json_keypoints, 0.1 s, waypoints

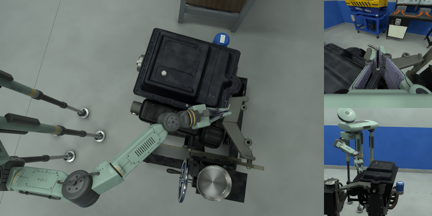R 509 832 1021, 36 87 -34, 92 -38 0, 4. Camera 476 552 1885, -14 9 -99, 56 83 0
{"arm": {"points": [466.3, 727.3, 1061.9, 498.3, 836.2, 1021.1, 520.3, 827.2, 1021.2]}}

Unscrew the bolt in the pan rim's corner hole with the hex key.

{"arm": {"points": [455.6, 732.4, 1061.9, 500.4, 836.5, 1021.1, 518.1, 827.0, 1021.2]}}
